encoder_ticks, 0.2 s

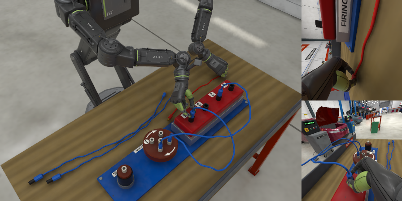R joints 79 5 -95 61 28 -90 162, 685 -82 147, 70 8 -71, 12 -99 1, 4, tips 15 34 123, 15 63 125, 7 45 62, -10 43 55, -22 42 51. L joints 81 40 -123 92 19 -70 65, 555 335 14, 11 69 -71, -99 16 0, 3, tips 15 -35 124, 17 -59 125, 7 -45 63, -10 -43 56, -22 -42 51. Torso joints 441. Base. Camera 1078 -662 1004, -49 44 -76, 67 75 0
2943,2105,963,2741,2369,1025,3888,4,15,34,123,15,63,125,7,45,62,-10,43,55,-22,42,51,2973,2498,645,3092,2264,1246,2787,3,15,-35,124,17,-59,125,7,-45,63,-10,-43,56,-22,-42,51,441,0,0,2048

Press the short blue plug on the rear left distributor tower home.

2942,2105,963,2741,2368,1026,3888,6,15,32,122,15,66,125,7,45,62,-10,43,56,-21,42,51,2972,2497,644,3090,2264,1248,2787,0,17,-46,120,18,-48,121,7,-45,63,-10,-44,55,-22,-41,51,441,0,0,2048
